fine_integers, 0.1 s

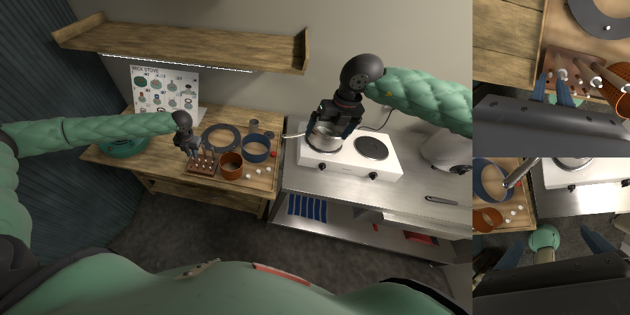R 586 -259 1124, 0 0 -100, 0 -100 0, 110. L 638 267 883, 0 0 -100, -14 -99 0, 21. Base. Camera 137 6 1556, 60 5 -80, 9 -100 0
58633,-25916,112430,31412,-2,-33,11000,63818,26707,88302,31337,-2156,-14,2082,0,0,0

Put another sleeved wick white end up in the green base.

58617,-25907,112444,31410,-2,-35,11000,63810,26693,87676,31325,-2157,-11,2082,-6,-19,-2
